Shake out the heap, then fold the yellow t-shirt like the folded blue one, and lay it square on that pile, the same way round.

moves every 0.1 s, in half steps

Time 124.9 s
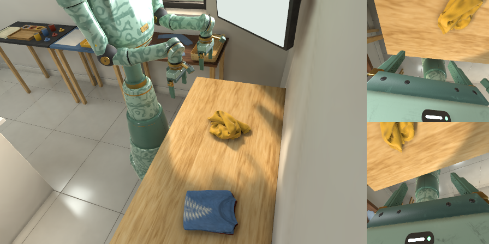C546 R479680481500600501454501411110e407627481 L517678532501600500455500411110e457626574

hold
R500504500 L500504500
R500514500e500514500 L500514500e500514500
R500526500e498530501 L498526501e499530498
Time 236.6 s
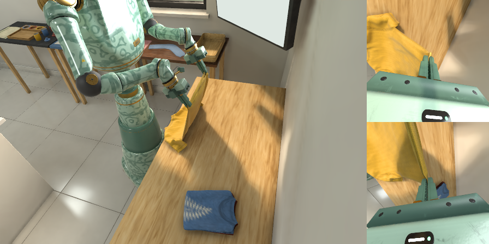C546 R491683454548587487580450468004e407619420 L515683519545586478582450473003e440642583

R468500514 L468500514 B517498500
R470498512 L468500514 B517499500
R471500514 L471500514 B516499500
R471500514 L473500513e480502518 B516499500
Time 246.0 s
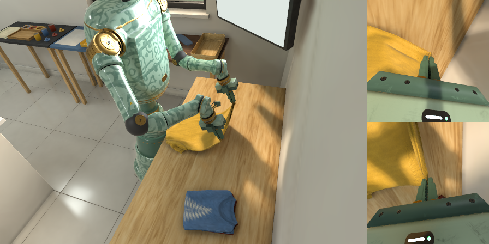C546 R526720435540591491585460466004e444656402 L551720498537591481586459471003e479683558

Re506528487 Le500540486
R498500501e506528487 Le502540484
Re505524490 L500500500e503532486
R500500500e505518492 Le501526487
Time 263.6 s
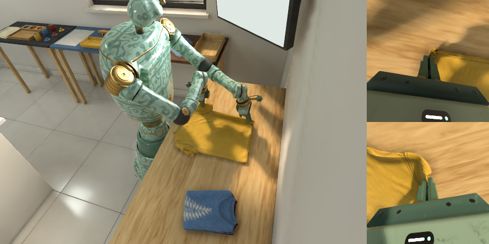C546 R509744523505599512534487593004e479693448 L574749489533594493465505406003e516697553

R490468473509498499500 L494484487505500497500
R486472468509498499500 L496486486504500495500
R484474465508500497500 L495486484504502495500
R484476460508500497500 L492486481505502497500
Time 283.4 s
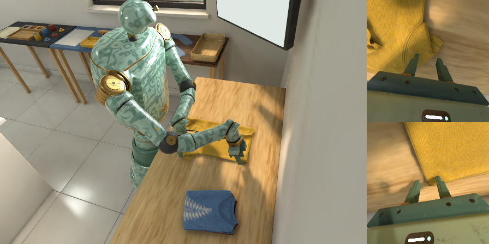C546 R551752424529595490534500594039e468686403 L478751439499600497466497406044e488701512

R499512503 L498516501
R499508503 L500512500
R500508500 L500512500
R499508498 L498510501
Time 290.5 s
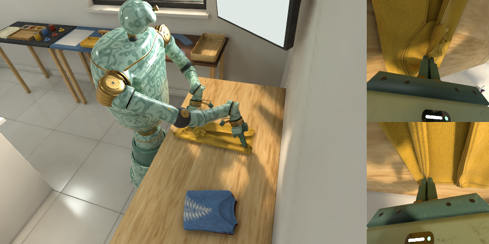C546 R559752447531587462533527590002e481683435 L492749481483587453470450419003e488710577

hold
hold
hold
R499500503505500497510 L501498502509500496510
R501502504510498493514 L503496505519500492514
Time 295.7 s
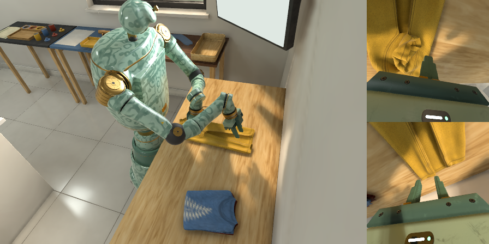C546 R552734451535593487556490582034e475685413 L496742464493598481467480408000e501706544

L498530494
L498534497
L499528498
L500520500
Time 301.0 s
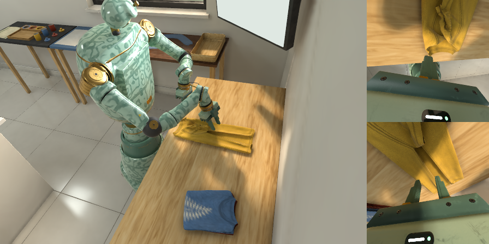C546 R522734467532594489567486573037e449686427 L482734506493598480448479417000e485699588

R460500483510522505500 L506500477495532492506
R459500484512522507500 L507500478495532492500
R459498481513524506500 L506500477495534492500e495510482
R459498481512524504503 L505502478495532492505
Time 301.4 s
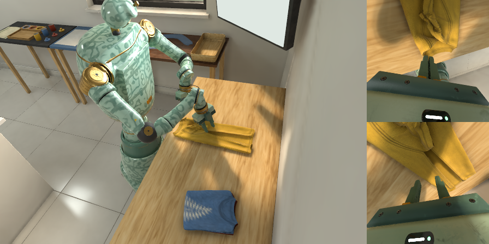C546 R514733463527596493579482559037e444689421 L484734502494597477428480434003e485700584

R460498483510524505500 L504504481495532492500
R461498485512524507500 L505504482495532492500
R459500484513522506500 L505502482495532492500
R457500482512522504500 L505502482496532493500
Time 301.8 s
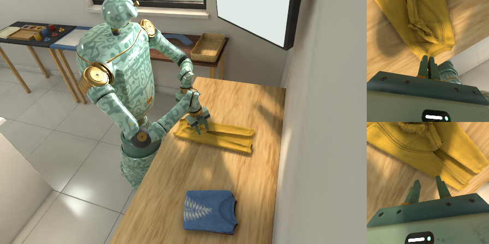C546 R505733459523597498589480542040e438690415 L485735497493597475413483455004e484701581

R460498483510524505500 L504504483496532493500
R461498485512524507503 L505506485495534492504
R461498485513522506500 L504506488495534492500
R461498485512522504500 L501506487495532492500e493508490
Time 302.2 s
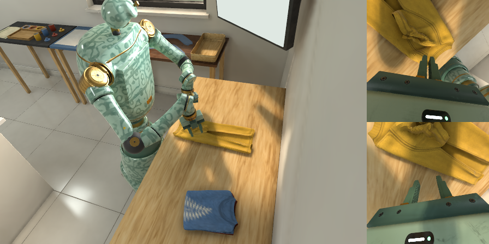C546 R498733456520598502595480526043e431690409 L486736495493596474404486476006e484701579

R460498483510524505500 L502506489495532492500e492508491
R460498483510524505500 L503506491496532493500e496504493
R461498485513522506500 L503508491496532493500
R461498485513522506504 L502508492495532492503
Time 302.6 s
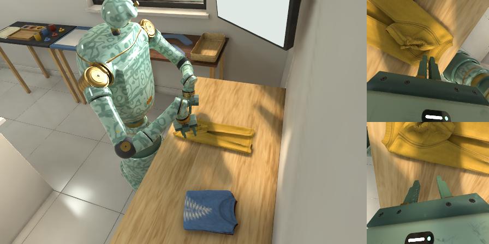C546 R488732452517598509598483505043e423690403 L487738492491596472400492504007e483703577

R460498483510524505500 L500508493495534492500
R460496483510524505500 L501508494495534492500
R460496486512522504500 L502508496495532492500
R461498485512522504500 L502510499496530493500
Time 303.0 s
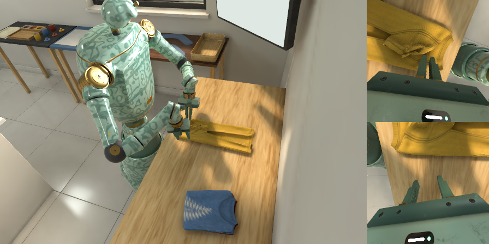C546 R479732448516598514598486486047e414688398 L487740491490595471404499529008e483703577

R461498485513522506500 L500516500498518497500
R461498485513522506503e455494482 L500524500499506498500
R461498485510524505500e451492484 L500532500
R464498485510522505500e456488483 L502534499
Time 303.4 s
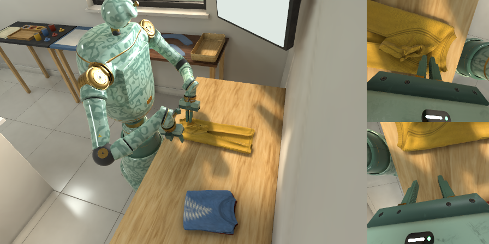C546 R472731445515597520595491470050e404686393 L487745491489595471406500535008e481704577

R477498491507512503500 L500530500
L501524502
R500500500500500500500 L504514507
L504506514
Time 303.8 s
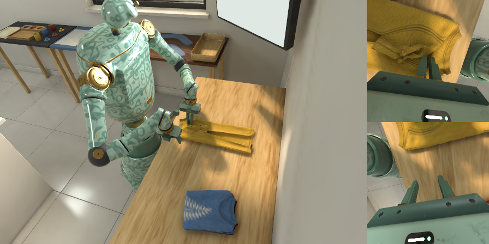C546 R469731444515596522593493464050e400685392 L488751491489595471406500535008e479706577

R500498500 L505502523
L507502529
L508502531e493500526
L508502531
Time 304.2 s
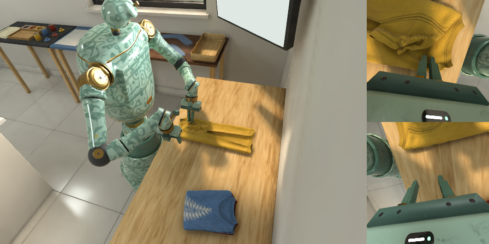C546 R469731444515596522593493464050e401685392 L490751497489595471406500535008e478706583

L507502529
L507502526
L509500525
L510500527
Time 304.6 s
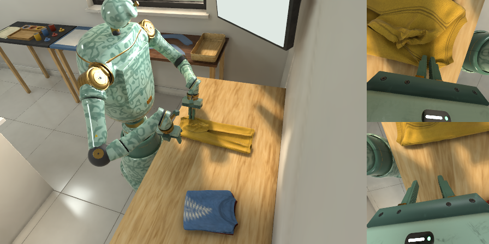C546 R469731444515596522593493464050e401685392 L491752502489595471406500534008e478705588

L509502528
L506502524
L505502523
L503500519
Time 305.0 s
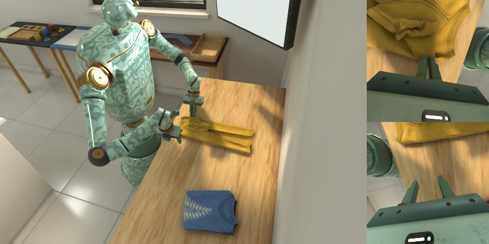C546 R469731444515596522593493464050e401685392 L493752508489595471406500535008e477703593

L503500515
L499500510500500500508
L494496506
L492490505500500500514
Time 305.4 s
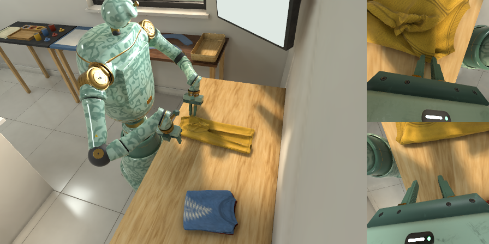C546 R469731444515596522593493464050e401685392 L493752510489595471406500535024e477703595

L489480505
L487474506502500499507
L484468505
L482462505500500500508
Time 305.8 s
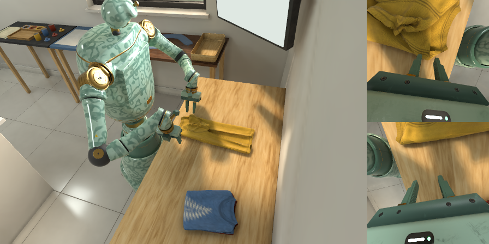C546 R469731444515596522593493464050e401685392 L490746512490595471406501534039e478701597

L479458504
L481460503
L488476500
L496492501
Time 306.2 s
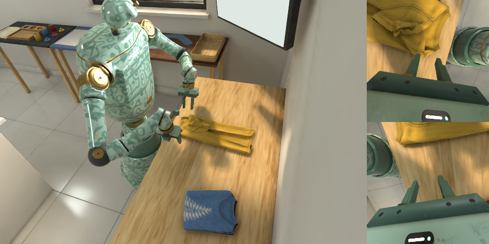C546 R469731444515596522593493464050e401685392 L486739512490595471406501534039e480699599

hold
hold
R498506518 L496500498500500500503
R498512537 L492502495502500499505e495510492
R498514544501500502500 L490504495
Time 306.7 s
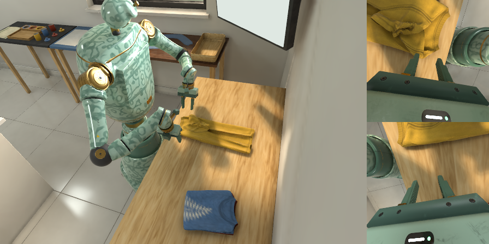C546 R469732446515596522593493464050e402687393 L486739512490595471406500534044e480699598

R498514544501500502503 L490504495502500499500
R497514543 L490504495
R497514543 L491504494501498497504
R495514544501500502500 L490504495
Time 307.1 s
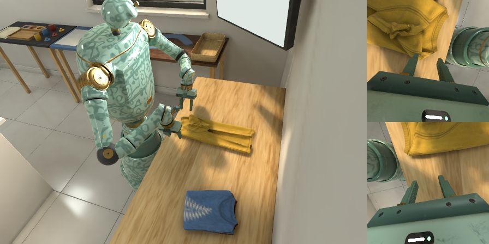C546 R469736456514596522593494464053e406692398 L484740511491596472406501534048e479701596

R497514543 L490504495502500499503
R497512543 L492504495502500499500
R497512543500498500500 L492504495501500497500
R498514544501498502503 L490504495501500497500
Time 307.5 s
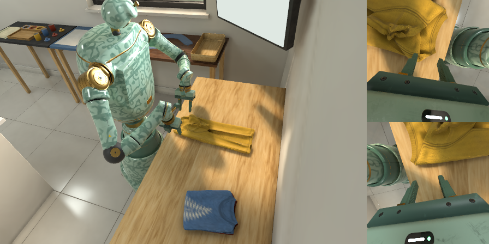C546 R468739467513596523593495465053e410696403 L482741510493596473406502534051e479702595

R498514544 L490504495503500498504
R497514543 L491504497
R496512538 L492504495501500497500
R496506524
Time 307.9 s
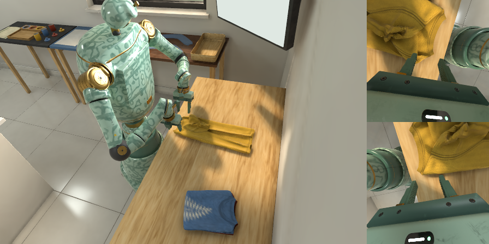C546 R468742476512597523594496465056e414701409 L480743508494597475406503534055e478703593

R498502508
L499500498
hold
hold
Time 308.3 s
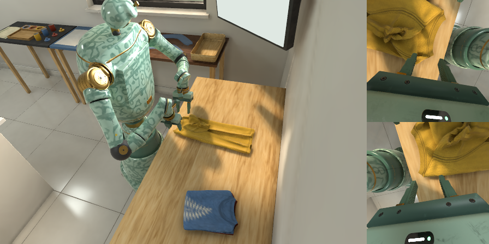C546 R468743477513596523594496465056e414701410 L480743508495597474406504534055e478703593

hold
L498500501
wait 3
R498510504 L499510498
R497520509500500500497e493514514 L501520497500500500497
